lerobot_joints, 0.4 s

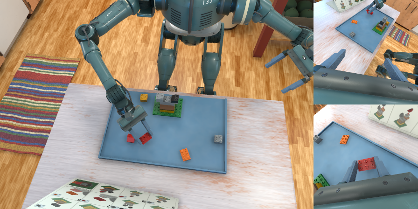R joints 83 41 -93 82 -83 36 -14, 630 -120 823, 47 56 -68, 76 -65 -1, 47. L joints 12 60 28 111 -70 100 -36, 380 348 977, 33 -69 -64, -90 -44 1, 110. Torso joints 264. Base. Camera 974 49 1735, -48 -14 -87, -18 98 -6
{"right_j1.pos": 83.3, "right_j2.pos": 40.8, "right_j3.pos": -93.1, "right_j4.pos": 81.6, "right_j5.pos": -83.1, "right_j6.pos": 35.9, "right_j7.pos": -14.0, "right_grip.pos": 42, "left_j1.pos": 11.9, "left_j2.pos": 60.3, "left_j3.pos": 28.1, "left_j4.pos": 111.1, "left_j5.pos": -69.8, "left_j6.pos": 99.6, "left_j7.pos": -35.5, "left_grip.pos": 100, "t1.pos": 263.7, "forward.pos": 0.0, "left.pos": 0.0, "turn_left.pos": 0.0}

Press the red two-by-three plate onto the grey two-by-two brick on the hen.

{"right_j1.pos": 90.9, "right_j2.pos": 47.3, "right_j3.pos": -96.7, "right_j4.pos": 107.9, "right_j5.pos": -120.0, "right_j6.pos": 44.9, "right_j7.pos": 41.5, "right_grip.pos": 34, "left_j1.pos": 11.3, "left_j2.pos": 59.7, "left_j3.pos": 28.4, "left_j4.pos": 111.3, "left_j5.pos": -70.3, "left_j6.pos": 99.7, "left_j7.pos": -35.9, "left_grip.pos": 100, "t1.pos": 267.8, "forward.pos": 0.0, "left.pos": 0.0, "turn_left.pos": 0.0}
